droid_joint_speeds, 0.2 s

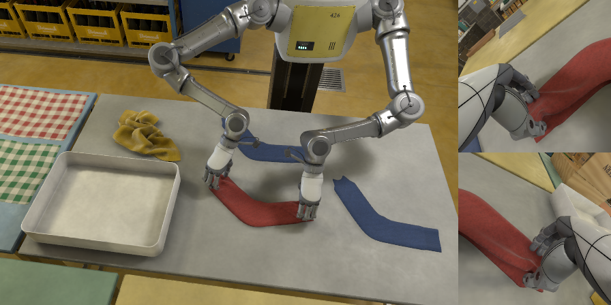R joints 47 71 -75 122 29 -83 112, 583 -365 26, -1 -1 -100, 78 -62 0, 44, tips 14 21 134, 25 81 135, 6 81 135, -11 81 131. L joints 66 17 -77 85 31 -75 82, 693 -89 26, 0 0 -100, -100 9 0, 44, tips 14 -21 134, 25 -81 135, 7 -81 135, -11 -81 131. Torso joints 718. Base. Camera 1276 -343 1065, -62 1 -79, 0 100 1

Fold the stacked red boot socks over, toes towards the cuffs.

[0.09, 0.16, 0.10, 0.19, 0.15, -0.02, -0.16, 0.58, 0.000, 0.000, 0.000, 0.000, 0.000, 0.000, 0.000, 0.000, 0.000, 0.000, 0.000, 0.000, 0.11, 0.20, 0.17, 0.34, 0.17, -0.19, -0.14, 0.57, 0.000, 0.000, 0.000, 0.000, 0.000, 0.000, 0.000, 0.000, 0.000, 0.000, 0.000, 0.000, 0.000, 0.000, 0.000, 0.00]
